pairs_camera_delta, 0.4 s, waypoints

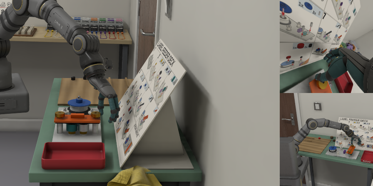R -95 65 1351, -5 95 30, 59 27 -76, 50, tips 14 6 104, 20 68 106, 5 69 106. Base. Camera 541, 5 -95 -29

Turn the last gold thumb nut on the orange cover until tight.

position x=-25 y=+6 z=-20 rotation rx=-0.2 ry=+0.0 rz=-0.2 grip=-7 thumb thumb_x=-1 thumb_y=+7 thumb_z=+0 index index_x=+0 index_y=+0 index_z=+0 middle middle_x=+0 middle_y=+0 middle_z=+0 | base forward=+0 left=+0 turn_left=+0.0
